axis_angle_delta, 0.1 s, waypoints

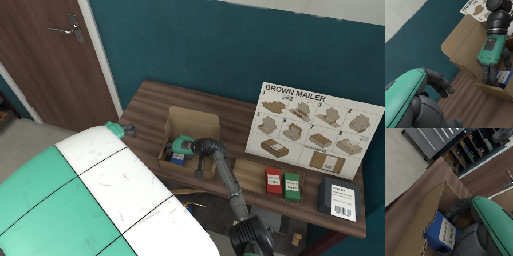R 516 127 806, 23 23 -95, -5 97 22, 61, tips 14 9 124, 24 84 125, 6 85 125, -10 41 62, -22 40 57. L 429 283 953, 46 -7 -88, -77 46 -44, 43, tips 15 -17 124, 23 -75 125, 6 -76 125, -10 -40 66, -21 -39 60. Base. Camera -12 -122 1737, 57 21 -79, 33 -94 -1

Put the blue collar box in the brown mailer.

right position: -0.4 -0.4 3.7; rotation: -0.82 -0.57 -0.04 5.0; gripper: 6.2; thumb: 0.1 -0.1 0.0; index: 0.0 0.1 0.0; middle: 0.0 0.0 0.0; ring: 0.0 0.0 0.2; little: 0.0 0.0 0.2
left position: 0.0 0.0 0.0; rotation: 0.09 0.18 -0.98 0.6; gripper: 4.3; thumb: 0.0 0.0 0.0; index: 0.0 0.1 0.0; middle: 0.0 0.1 0.0; ring: 0.0 0.0 0.0; little: 0.0 0.0 -0.1
base: 0.0 0.0 0.0
